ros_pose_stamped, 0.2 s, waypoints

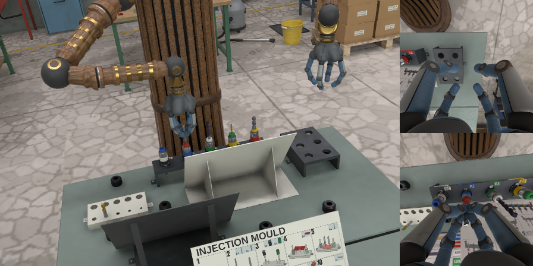R 417 -102 1041, 0 0 -100, 77 64 0, 4, tips 0 -11 178, 11 0 178, 0 13 178, -13 0 178. L 397 520 1128, 0 0 -100, -71 71 0, 58, tips 0 39 179, 39 0 179, 0 -38 179, -39 0 178. Base. Camera 1788 -272 1884, -84 14 -53, 23 97 -10
right_pose: {position: {x: 0.4174, y: -0.1018, z: 1.0405}, orientation: {x: -0.423, y: -0.906, z: -0.002, w: 0.001}}
right_gripper: {position: 0.0040}
right_thumb: {thumb_x: 0.0000, thumb_y: -0.0106, thumb_z: 0.1780}
right_index: {index_x: 0.0109, index_y: 0.0000, index_z: 0.1784}
right_middle: {middle_x: -0.0001, middle_y: 0.0130, middle_z: 0.1781}
right_ring: {ring_x: -0.0126, ring_y: 0.0000, ring_z: 0.1784}
left_pose: {position: {x: 0.3972, y: 0.5202, z: 1.1283}, orientation: {x: -0.383, y: 0.924, z: 0.000, w: 0.003}}
left_gripper: {position: 0.0576}
left_thumb: {thumb_x: 0.0000, thumb_y: 0.0388, thumb_z: 0.1789}
left_index: {index_x: 0.0385, index_y: 0.0000, index_z: 0.1785}
left_middle: {middle_x: -0.0001, middle_y: -0.0385, middle_z: 0.1786}
left_ring: {ring_x: -0.0385, ring_y: 0.0003, ring_z: 0.1784}
base: {forward: 0.0000, left: 0.0000, turn_left: 0.000}

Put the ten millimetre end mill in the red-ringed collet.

right_pose: {position: {x: 0.4171, y: -0.1012, z: 1.0271}, orientation: {x: -0.423, y: -0.906, z: -0.002, w: 0.001}}
right_gripper: {position: 0.0000}
right_thumb: {thumb_x: 0.0000, thumb_y: 0.0024, thumb_z: 0.1698}
right_index: {index_x: -0.0092, index_y: 0.0008, index_z: 0.1659}
right_middle: {middle_x: -0.0002, middle_y: -0.0062, middle_z: 0.1666}
right_ring: {ring_x: 0.0076, ring_y: -0.0009, ring_z: 0.1661}
left_pose: {position: {x: 0.3971, y: 0.5202, z: 1.1283}, orientation: {x: -0.383, y: 0.924, z: 0.001, w: 0.003}}
left_gripper: {position: 0.0573}
left_thumb: {thumb_x: 0.0000, thumb_y: 0.0386, thumb_z: 0.1783}
left_index: {index_x: 0.0384, index_y: 0.0000, index_z: 0.1783}
left_middle: {middle_x: -0.0001, middle_y: -0.0383, middle_z: 0.1783}
left_ring: {ring_x: -0.0379, ring_y: 0.0003, ring_z: 0.1780}
